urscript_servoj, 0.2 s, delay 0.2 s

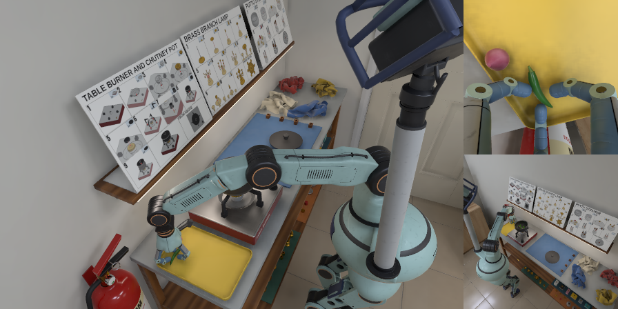R joints -34 68 44 -4 62 -93, 557 385 829, 0 0 -100, -62 78 0, 28, tips 0 -23 133, 19 11 132, -19 11 132. Torso joints 292. Base. Camera 23 810 1791, 40 -67 -62, -88 -47 -7
servoj([-0.5869, 1.1917, 0.7644, -0.0743, 1.0887, -1.6231])
rq_move(204)
set_thumb([0.000, -0.023, 0.133])
set_index([0.019, 0.011, 0.132])
set_middle([-0.019, 0.011, 0.132])
set_torso([0.292])
set_base([0.000, 0.000, 0.0000])

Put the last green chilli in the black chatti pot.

servoj([-0.5924, 1.1625, 0.8260, -0.0762, 1.0578, -1.6150])
